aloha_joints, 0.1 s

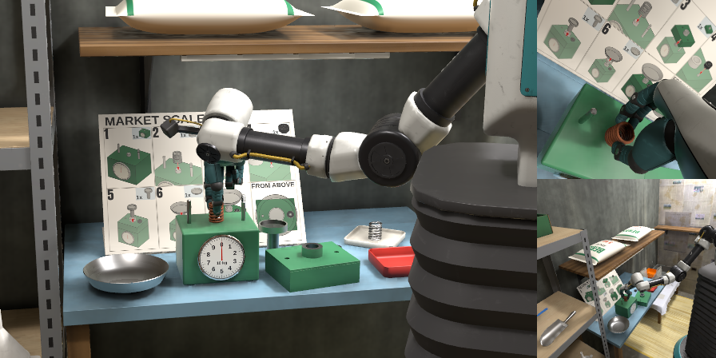R joints 32 10 62 -24 -78 66, 567 -399 138, 0 0 -100, 38 -93 0, 21, tips 14 28 124, 24 63 126, 5 63 125, -9 41 58, -21 40 53. Torso joints 433. Base. Camera 62 1148 620, 24 -94 -26, -97 -25 1
[0.562, 0.172, 1.081, -0.426, -1.354, 1.147, 0.22, 0.014, 0.028, 0.124, 0.024, 0.063, 0.126, 0.005, 0.063, 0.125, -0.009, 0.041, 0.058, -0.021, 0.040, 0.053, 0.433, 0.000, 0.000, 0.000]

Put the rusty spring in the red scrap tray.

[0.563, 0.174, 1.099, -0.422, -1.371, 1.138, 0.06, 0.017, 0.046, 0.118, 0.022, 0.052, 0.122, 0.005, 0.054, 0.121, -0.009, 0.041, 0.057, -0.021, 0.041, 0.052, 0.433, 0.000, 0.000, 0.000]
